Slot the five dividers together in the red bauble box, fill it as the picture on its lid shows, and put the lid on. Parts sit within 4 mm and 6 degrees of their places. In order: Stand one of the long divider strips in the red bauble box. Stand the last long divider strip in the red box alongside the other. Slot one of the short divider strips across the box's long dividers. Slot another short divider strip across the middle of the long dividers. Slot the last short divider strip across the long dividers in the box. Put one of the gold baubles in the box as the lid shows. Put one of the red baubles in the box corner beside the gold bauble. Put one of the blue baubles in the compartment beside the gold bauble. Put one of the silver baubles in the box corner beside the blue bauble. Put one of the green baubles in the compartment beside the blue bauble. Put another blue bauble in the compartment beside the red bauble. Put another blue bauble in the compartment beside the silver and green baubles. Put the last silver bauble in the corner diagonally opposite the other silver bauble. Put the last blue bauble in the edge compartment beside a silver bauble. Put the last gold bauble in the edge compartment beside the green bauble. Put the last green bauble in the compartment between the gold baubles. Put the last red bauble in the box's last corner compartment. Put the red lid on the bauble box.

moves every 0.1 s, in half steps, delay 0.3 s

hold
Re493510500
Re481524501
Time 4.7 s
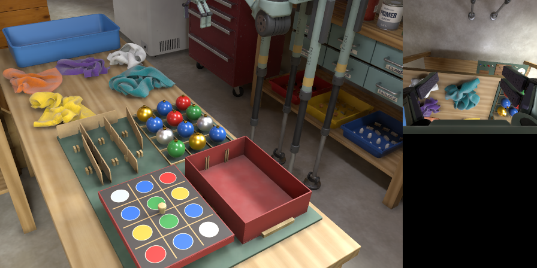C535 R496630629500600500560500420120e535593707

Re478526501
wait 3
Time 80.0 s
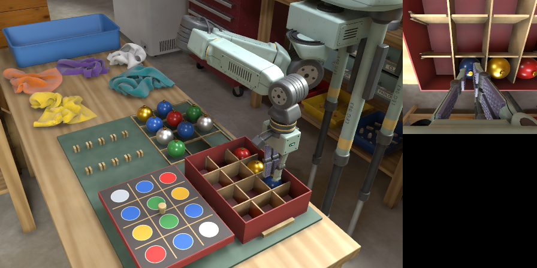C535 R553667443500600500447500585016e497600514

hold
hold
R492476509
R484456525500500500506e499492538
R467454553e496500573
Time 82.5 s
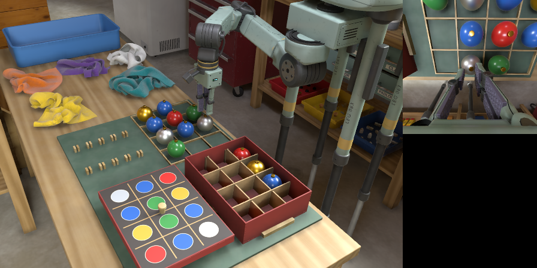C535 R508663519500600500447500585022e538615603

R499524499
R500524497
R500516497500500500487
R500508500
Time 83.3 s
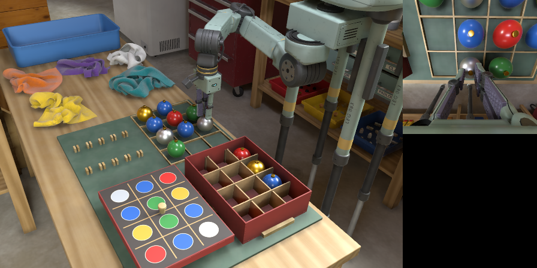C535 R507668518500600500447500585018e537617603

hold
hold
hold
R500472500
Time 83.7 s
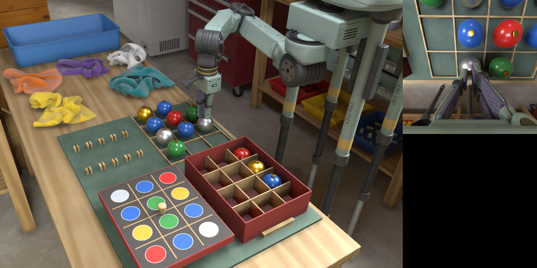C535 R507668518500600500447500585008e537617603

R500442500
R502412496
R508400485e502430485
R523410460e489422470
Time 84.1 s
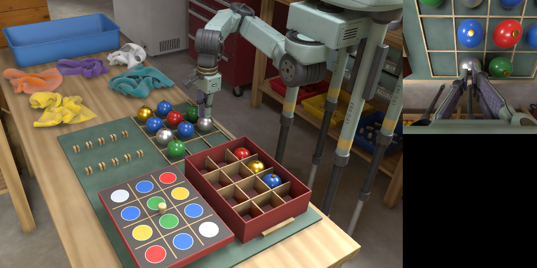C535 R507666518500600500447500585008e537616603

R542434433
R555466411
R559488401
R561500400e429462421
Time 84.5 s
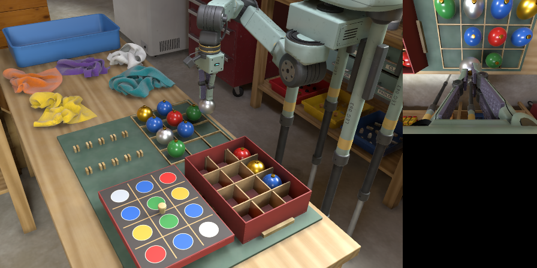C535 R509647515499600500447500585008e537603600

R560502399e412488407
R560502399e404506393
R561502400e410508382
R562502399e421508372
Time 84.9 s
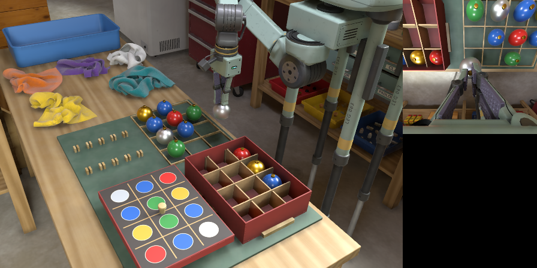C535 R521643496499600501447499585008e526591585

R564502397e431510360
R561502397e447506357
R561500397e461504355
R562500399e477502357
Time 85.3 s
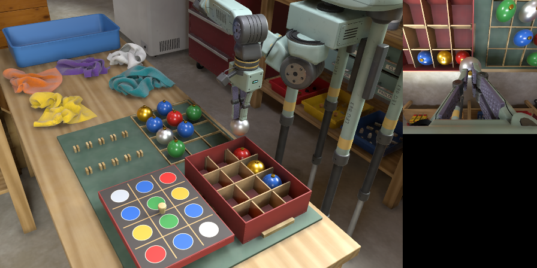C535 R533643476500600501447499585008e508592562

R562500399e486514355
R559500401e498516362
R560506399e512506369
R555528408e520500391
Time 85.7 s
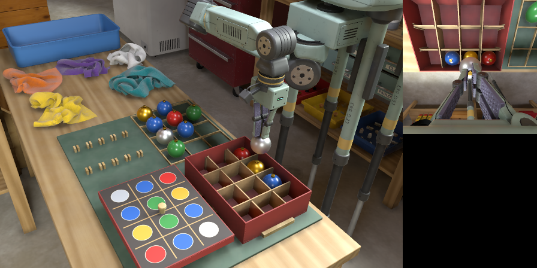C535 R546643455500600501447499585008e500592531

R545552425e519508413
R528576451e506524444
R510588478e494534473
R502584496e489534491
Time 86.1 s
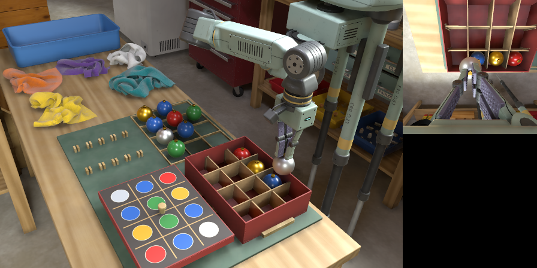C535 R558645435500600501447499585008e501593505

R499566501e490528498
R499538501e493518501
R499518501497500500508
hold
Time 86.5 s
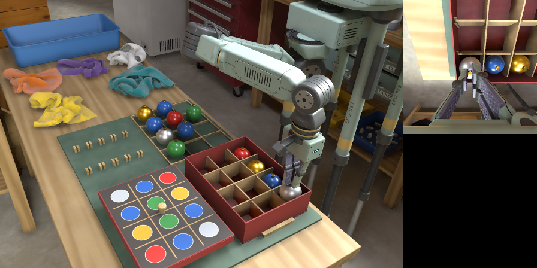C535 R562662429500600501447499585007e502599496

R499498501500500500500
R499498499
hold
hold
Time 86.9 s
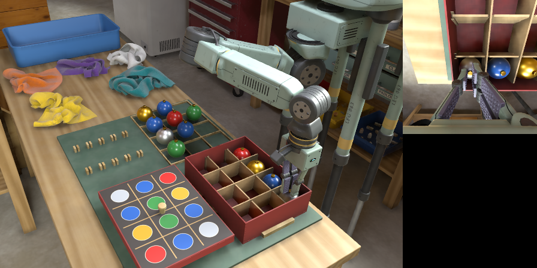C535 R562667429500600500447500585012e501602496

hold
hold
hold
hold
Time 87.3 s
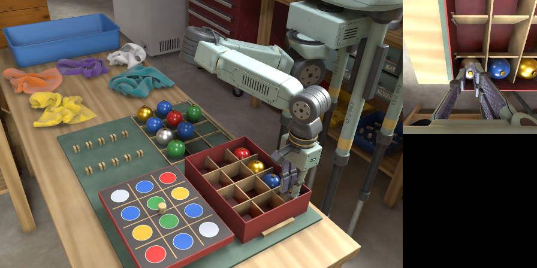C535 R562667429500600500447500585016e501601496

R495476510
R487456522500500500506
R470462548
R455482575
R442496592
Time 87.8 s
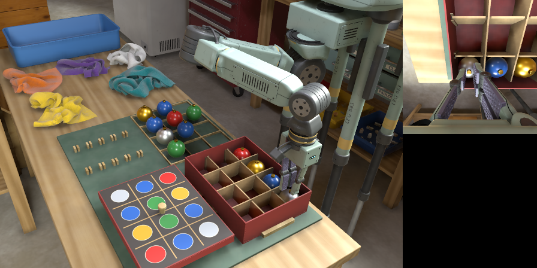C535 R561664430500600500447500585016e501601497

R441498596e480520622
R442500597e487526627
R441502599e495530630
R441500599e507530631
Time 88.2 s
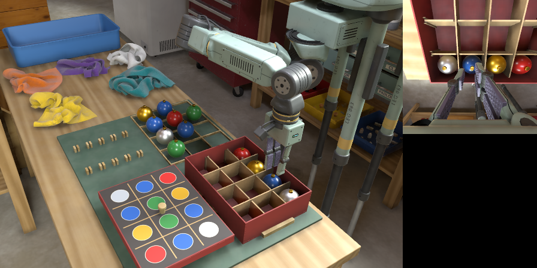C535 R552660445500600500447500585022e497599514

R442500597e518532631
R441500599e528540633
R441500599
R441502599
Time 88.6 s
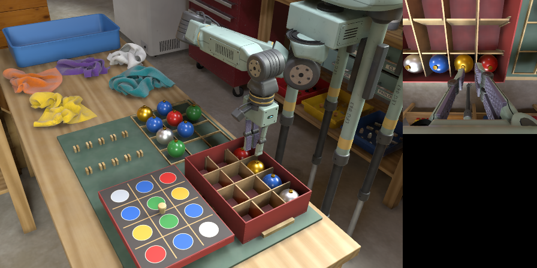C535 R540660465500600499447501585022e496605541

R442500594e570508623
R442500594e582496619
R439500597e596484613
R439500597e595494597
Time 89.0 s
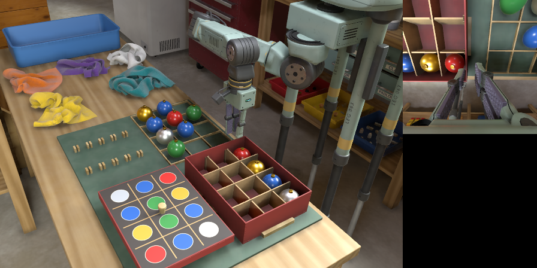C535 R528660485500600499447501585022e504614568

R441500599e601484586
R441500599e594498572
R441502599e585508559
R441508596e581500548
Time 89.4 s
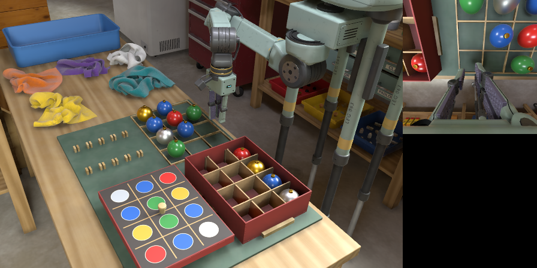C535 R516660504500600499447501585022e522613591

R444512590e570496537
R450514579e552504526
R463514560
R480510531
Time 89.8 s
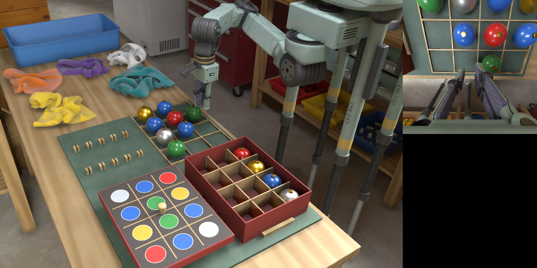C535 R504661524500600499447501585022e540613604

hold
hold
hold
hold
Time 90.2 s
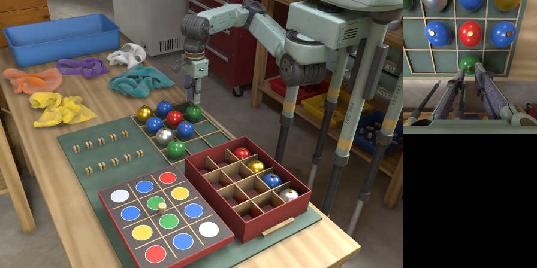C535 R497663535500600500447500585022e549615608

R499512499
R499522499
R500524500
R499516501500500500487
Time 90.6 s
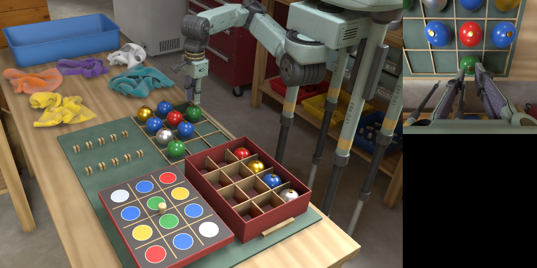C535 R497663535500600500447500585022e549615608

R500508500
R500504500
R500502500
hold
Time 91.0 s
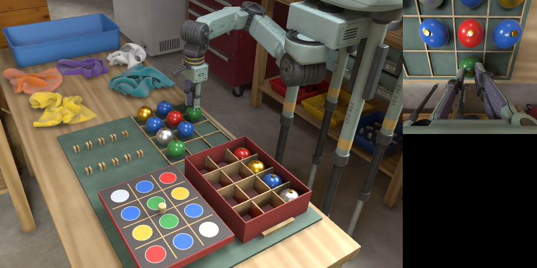C535 R497667535500600500447500585020e548617608

R500500500500500500497
hold
hold
hold
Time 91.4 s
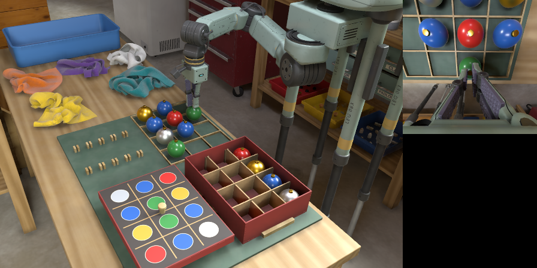C535 R497668535500600500447500585008e548617608

R500472500
R500442497
R503412492e503436489
R508404479e505414482
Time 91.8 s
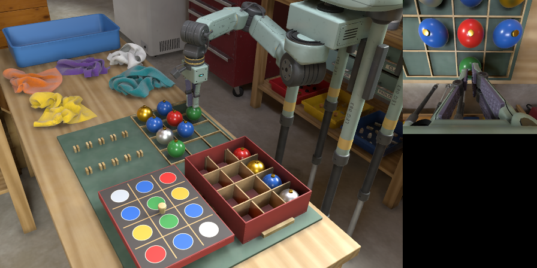C535 R497667535500600500447500585008e548617608

R520416450e489416472
R533444420e462442464
R541476399e437468457
R543494395e432472451
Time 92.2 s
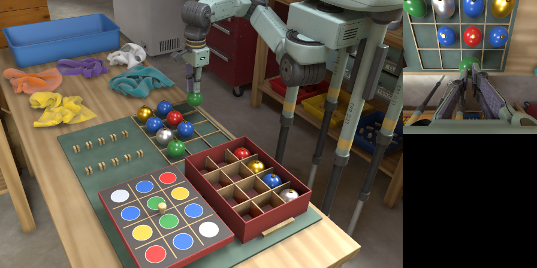C535 R498650532500600500447500585007e549606606

R544500391e431464441
R546502389e420476432
R546502389e404504422
R543502392e406506413
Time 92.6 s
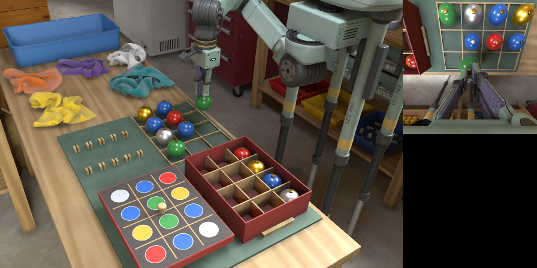C535 R506645512500600501447499585007e539596598

R543502392e408508400
R544500391e418500391
R546500389e422510382
R543500392e440498379
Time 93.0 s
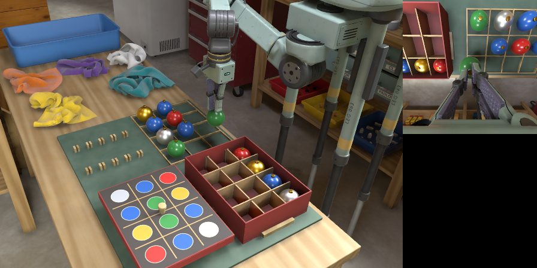C535 R515645490500600501447499585007e521593582

R543500392e450500375
R543500389e458504369
R543502392e469506372
R541504393e475520372
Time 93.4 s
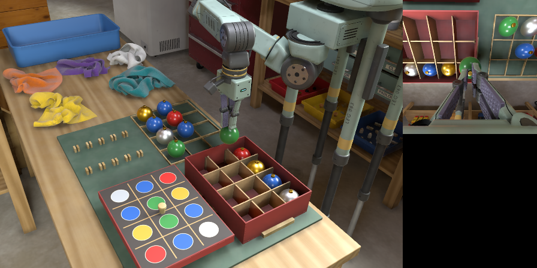C535 R525645467500600501447499585007e506593558

R541520399e484524380
R538542410e493522396
R523568442e495524435
R510584469e492534467
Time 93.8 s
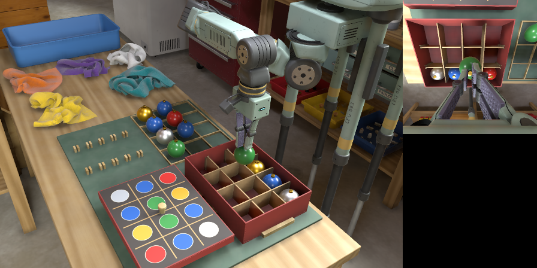C535 R534645445500600501447500585007e499594531

R502582490e489536491
R499564499e490530501
R499538501
R499518501499500501508
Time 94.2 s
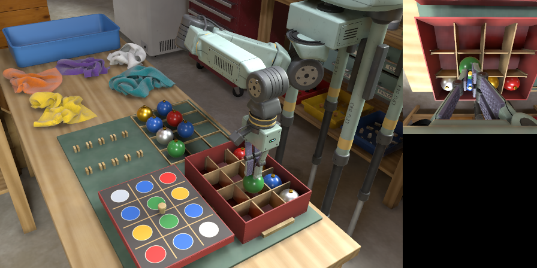C535 R538660434500600501447499585007e497600514

hold
R500498500
hold
R500498500
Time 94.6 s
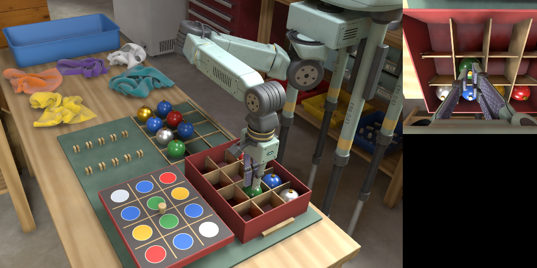C535 R538667434500600500447500585012e496604514

hold
hold
R494476511
R483456526500500500506
R467454553
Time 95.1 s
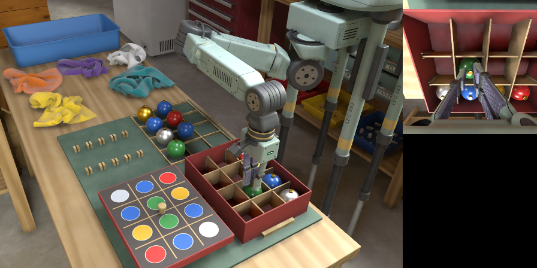C535 R538666434500600500447500585016e496604514

R453472577
R442488592
R439496594e505522616
R439500594
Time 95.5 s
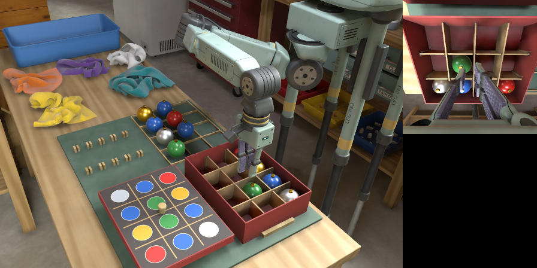C535 R534659441499600500447500585022e496601521

R439500594
R441500593
R442500594
R441500593
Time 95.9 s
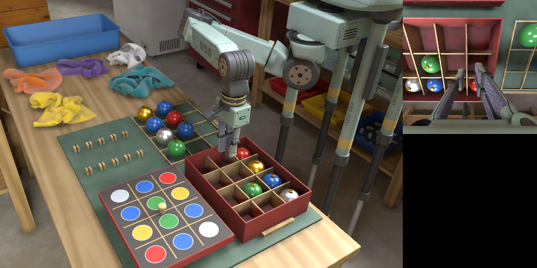C535 R521658460500600499447500585022e497605545

R441500593e542534592
R442502592e552512585
R441506593e563492586
R441510593e562496576
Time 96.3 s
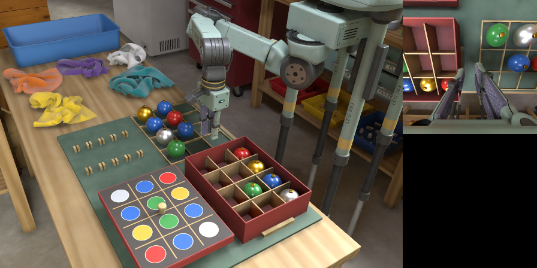C535 R509658480500600499447500585022e504609567

R444518590
R453522574
R466520555
R481512530
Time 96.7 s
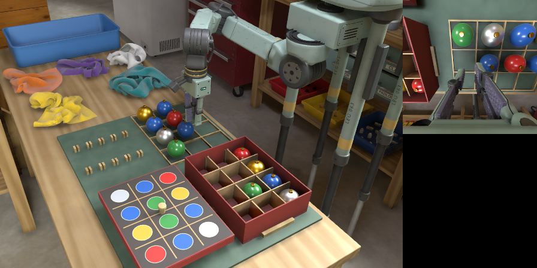C535 R497660499500600499447500585022e516611585

hold
hold
hold
R499512499
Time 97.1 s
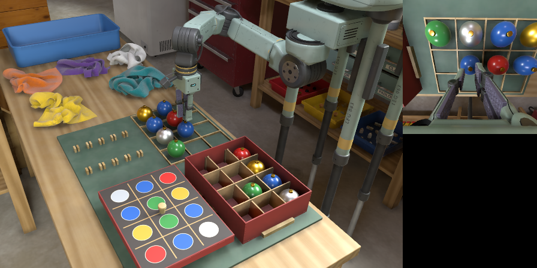C535 R491663509500600500447500585022e523616593

R499524499
R500524497
R500516500500500500487
R500508500
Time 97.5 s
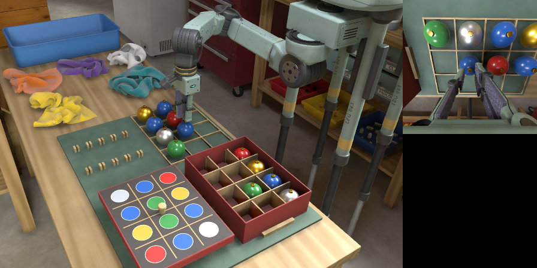C535 R491665509500600500447500585022e523616592

R500504500
hold
R500502500500500500497
hold
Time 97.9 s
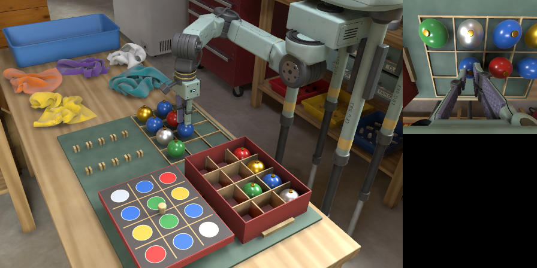C535 R491668509500600500447500585010e523618593

hold
R500474500
R501444499
R505414493e509424489
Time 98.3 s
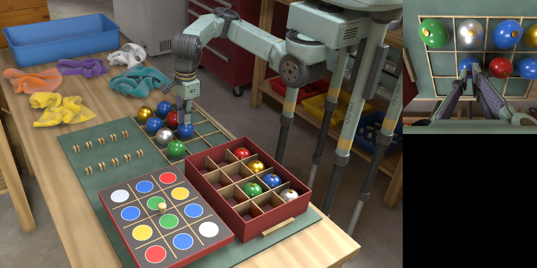C535 R491668508500600500447500585008e523618593

R511402482e507414481
R526416458e492428467
R544442432e473448452
R556472413e458462438
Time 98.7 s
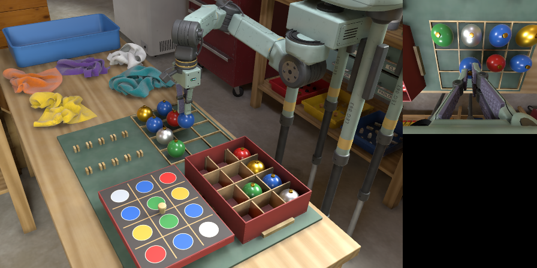C535 R492655508500600500447500585008e523611592

R562490404e447480429
R562500402
R559502404
R562502404e458472411
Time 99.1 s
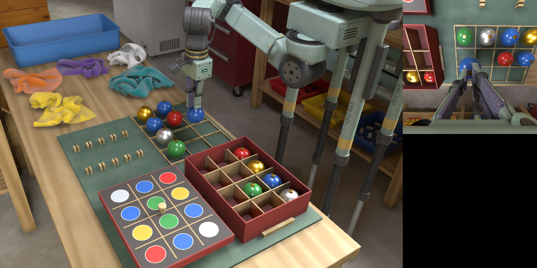C535 R501645493499600500447499585008e519598583

R560504409e454492407
R548522422e448528415
R536544441e454544431
R520570469e470544463
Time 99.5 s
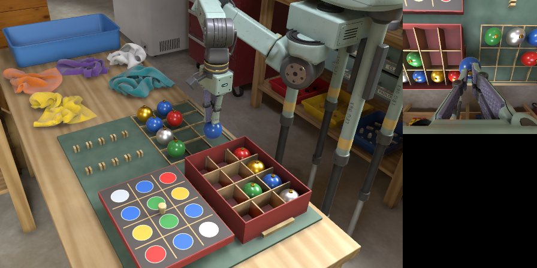C535 R513645474499600501447499585008e510593566

R508584491e484538488
R500580500
R499562501
R500536500
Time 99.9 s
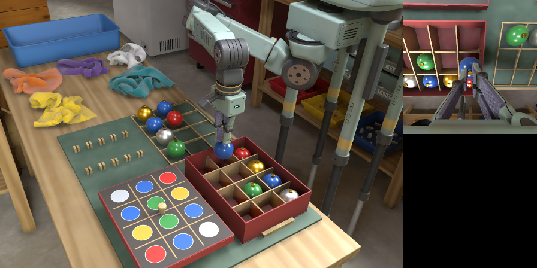C535 R520655463500600501447499585008e501599551

R500516500500500500508
hold
R500498500
hold
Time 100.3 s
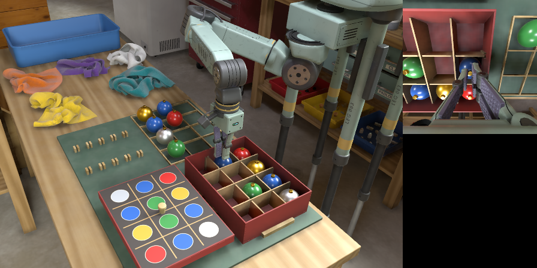C535 R520666463500600500447500585008e499604551

hold
hold
hold
hold
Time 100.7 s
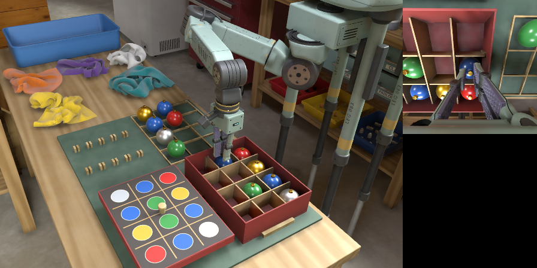C535 R520666463500600500447500585016e499604551

R495474507
R489450518500500500506
R472452544
R456474571
R444494590
R436498600e545534602
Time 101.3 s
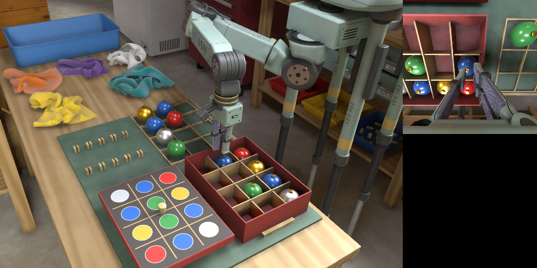C535 R518660466500600500447500585018e500602553

R436500603
R436500600
R436500603
R438500598e563504570
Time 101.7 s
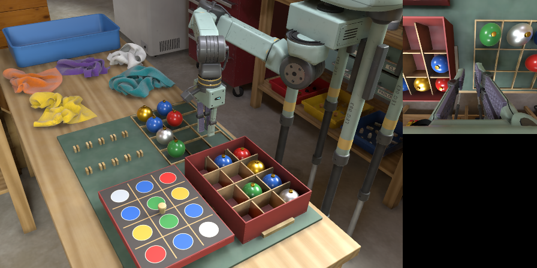C535 R507658484500600500447500585022e508606572

R438500598e565488560
R438500598e559494552
R436500600
R438504598
